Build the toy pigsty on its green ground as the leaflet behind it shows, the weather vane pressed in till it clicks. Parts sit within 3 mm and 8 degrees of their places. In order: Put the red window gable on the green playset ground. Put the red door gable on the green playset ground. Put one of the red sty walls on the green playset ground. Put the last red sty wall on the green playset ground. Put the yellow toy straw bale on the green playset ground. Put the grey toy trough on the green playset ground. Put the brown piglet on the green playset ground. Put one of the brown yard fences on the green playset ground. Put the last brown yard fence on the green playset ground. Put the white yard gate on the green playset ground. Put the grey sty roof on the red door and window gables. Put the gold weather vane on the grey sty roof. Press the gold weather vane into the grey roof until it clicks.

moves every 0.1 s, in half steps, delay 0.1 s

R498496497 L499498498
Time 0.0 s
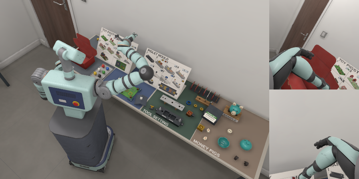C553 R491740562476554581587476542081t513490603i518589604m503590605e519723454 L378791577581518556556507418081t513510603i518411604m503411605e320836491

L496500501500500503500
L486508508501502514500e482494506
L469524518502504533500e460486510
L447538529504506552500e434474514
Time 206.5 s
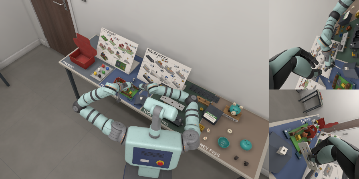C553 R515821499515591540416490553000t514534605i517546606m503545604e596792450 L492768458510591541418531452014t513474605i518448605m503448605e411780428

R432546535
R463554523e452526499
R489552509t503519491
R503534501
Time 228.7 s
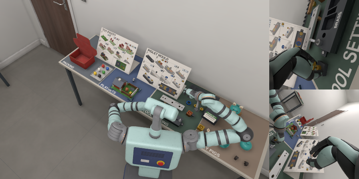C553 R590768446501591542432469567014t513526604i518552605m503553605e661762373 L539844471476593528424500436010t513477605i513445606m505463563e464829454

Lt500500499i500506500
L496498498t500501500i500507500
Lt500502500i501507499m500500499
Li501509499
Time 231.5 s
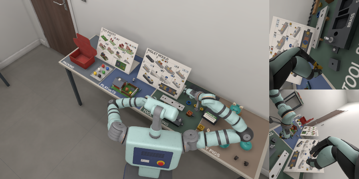C553 R590768446501591542432469567014t513526604i518552605m503553605e661762373 L533831477476593528423500436004t513474604i514454606m505462553e458819457

L426462562t502489497i502511496e438500484
L422474567500502500500t502487496i503513495e440504479
L422478567t502486496i503515494e445504475
L422480567t502484495i502516493e450504477
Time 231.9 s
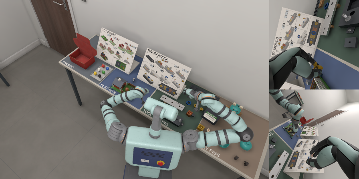C553 R590768446501591542432469567014t513526604i518552605m503553605e661762372 L516825491477593528422500437003t513474604i517455606m505462552e445819453

L422482567502500499500t502482494i500518491e459504479
L422482567502502499500t504482493i499519490e465502482
L420482568t506482493e473498486
L422482567i502518491e479496489
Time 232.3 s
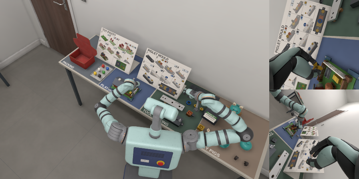C553 R590768446501591542432469567014t513526604i518552605m503553605e661762373 L499821506478593529422501438002t511474604i514455605m505462552e437819449

L422480567i503517492e487492494
L422480567503502501500e493490500
L422482565e498488504
L427484564500502500500e504486510
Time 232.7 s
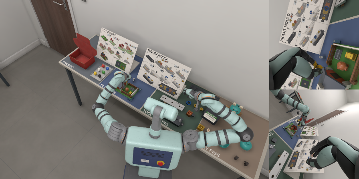C553 R590768446501591542432469567014t513526604i518552605m503553605e661762372 L481817521479593529421501439003t515474604i514455605m505462552e434817448

L438494555
L457512536
L477516519503500501500
L493512504t500482494
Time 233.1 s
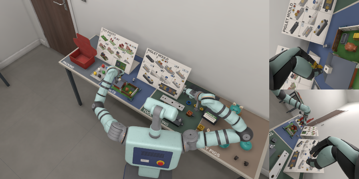C553 R590768446501591542432470567014t513526604i518552605m503553605e661762373 L471819530480593529420501440002t516473604i514455605m505462552e435816449

L499506498
L501500497
hold
hold
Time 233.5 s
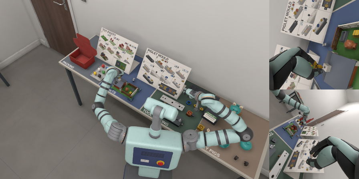C553 R590768446501591542432470567014t513526604i518552605m503553605e661762373 L471820530479593530420501440002t515474604i514455605m505462552e435817448

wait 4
L501496497
hold
hold
L501498497501506502500t499482493
L501498497499514503500
L501496497499522503500
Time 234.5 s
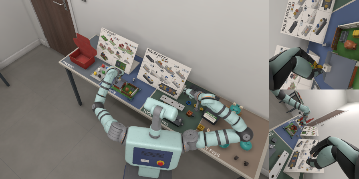C553 R590768446501591542432469567014t513526604i518552605m503553605e661762373 L471820530479593530418501442002t514473604i514455605m505462552e435816449

L499496498500526504500
L498498497500522504500
L500496496499516503500
L499496498
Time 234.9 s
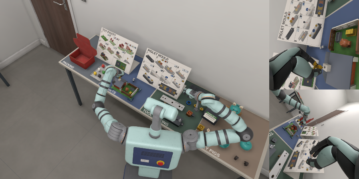C553 R590768446501591542432470567014t513526604i518552605m503553605e661762373 L471820530482593533410498457002t513473604i514455605m505462552e435815449

L499496498500502500500
hold
hold
L499500498502494496500
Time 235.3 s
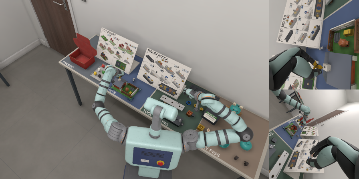C553 R590768446501591542432469567014t513526604i518552605m503553605e661762373 L471820530483593533409498459002t513473604i514455605m505462552e435815449

L499500498505488492500
L498500497504486491500
L498502497504486491500
hold
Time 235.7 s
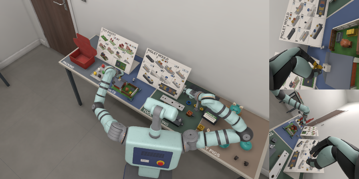C553 R590768446501591542432469567014t513526604i518552605m503553605e661762373 L471821530485593534413504451002t513473604i514455605m505462552e434818447

L499502498
hold
L501500497
L501500497
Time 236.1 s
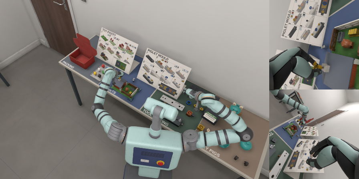C553 R590768446501591542432470567014t513526604i518552605m503553605e661762373 L471822530485593535414505450002t513473604i514455605m505462552e434819447

L499502498
L499502498
L501502497
L501500497
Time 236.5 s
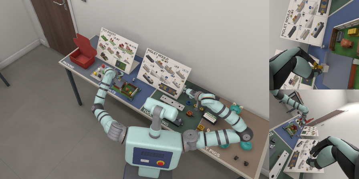C553 R590768446501591542432470567014t513526604i518552605m503553605e661762373 L471823530485593535414505450002t513473604i514455605m505462552e434819447

hold
hold
L499500498
L499502498
L499504498
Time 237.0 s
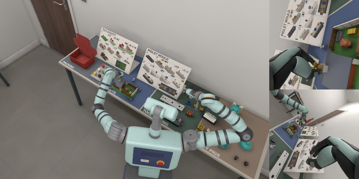C553 R590768446501591542432469567014t513526604i518552605m503553605e661762373 L471824530485593535414505450002t513473604i514455605m505462552e434820446

L501504497
L499506498
L499508498
L499508498
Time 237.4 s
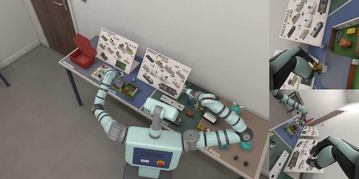C553 R590768446501591542432469567014t513526604i518552605m503553605e661762373 L471824530485593535414506450002t512473604i514455605m505462552e434820446

hold
L498502501
L498498501
Lt504483494
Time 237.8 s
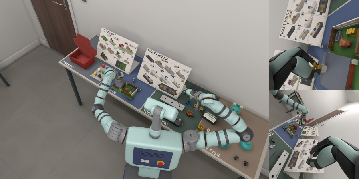C553 R590768446501591542432469567014t513526604i518552605m503553605e661763373 L471824530485593535414505450002t512473604i514454605m505462552e434820446

L499496498
hold
hold
Lt502486496i503514494
Lt501495499i501505499
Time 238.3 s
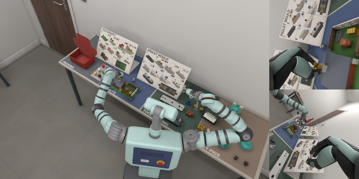C553 R590768446501591542432469567014t513526604i518552605m503553605e661763373 L471824530485593535414505450002t513473604i514454606m505462552e434820446

Lt500501500i499500500
Lt499501500i497499500
Lt500502499i499499499
Li500498499
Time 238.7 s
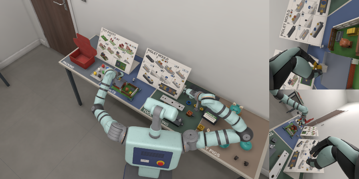C553 R590768446501591542432469567014t513526604i518552605m503553605e661762373 L471824530485593535414505450006t513476604i513453606m505462552e434820446

Lt500505500i499493499m500500501
Lt499508501i499488500m500500502
Lt499506501i499490500m500501506
Lt500502500i500495500m500503505
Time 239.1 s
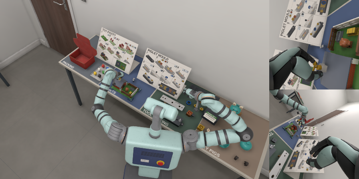C553 R590768446501591542432469567014t513526604i518552605m503553605e661762373 L471824530485593535414505450017t513482604i513443605m505463555e434820446

Lt500498500m500501506
Lm500499503
Lm500499503
hold
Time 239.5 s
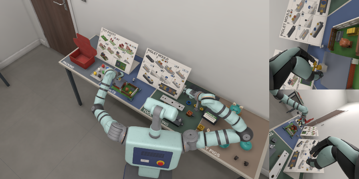C553 R590768446501591542432469567014t513526604i518552605m503553605e661762373 L471824530485593535414505450015t513480604i513441605m505463561e434820446

Lm500500502
L501494497
L501478497
L497458495t500504500i500496500
L484442486501500497500t500509500i500491500
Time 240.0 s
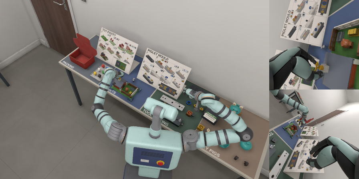C553 R590768446501591542432470567014t513526604i518552605m503553605e661762373 L471820530485593535414505450016t513481604i513441605m505463562e433817447

L472436473504500495500t500511500i500489500e481480495
L453438458506502494500t500509500
L439444446506502491500
L435448444506502491500
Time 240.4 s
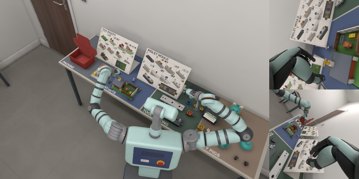C553 R590768446501591542432469567014t513526604i518552605m503553605e661763373 L462807522490592539414511451032t513491604i513430605m505463562e425814442

L440454448506502494500
L453464458504502495500
L469476472
L484486486
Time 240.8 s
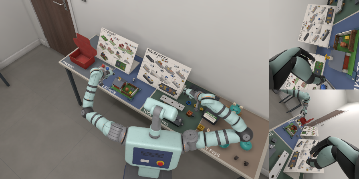C553 R590768446501591542432469567014t513526604i518552605m503553605e661763373 L452799513494591542414516452033t513492604i513430605m505463562e417811434

hold
hold
hold
hold
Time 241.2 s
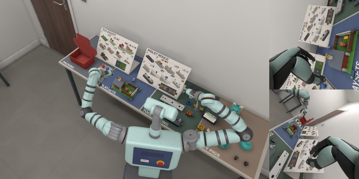C553 R590768446501591542432470567014t513526604i518552605m503553605e661763373 L451799512494591542414516452033t513492604i513430605m505463562e416810434

hold
hold
hold
hold
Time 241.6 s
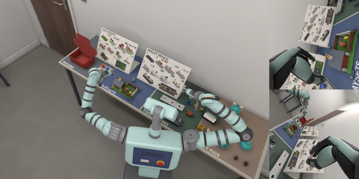C553 R590768446501591542432470567014t513526604i518552605m503553605e661763373 L451799512494591542414516452033t513492604i513430605m505463562e416810434

hold
hold
hold
hold
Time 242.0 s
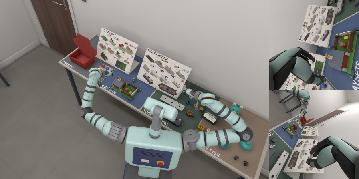C553 R590768446501591542432470567014t513526604i518552605m503553605e661763373 L451799512494591542414516452033t513492604i513430605m505463562e416810434

done
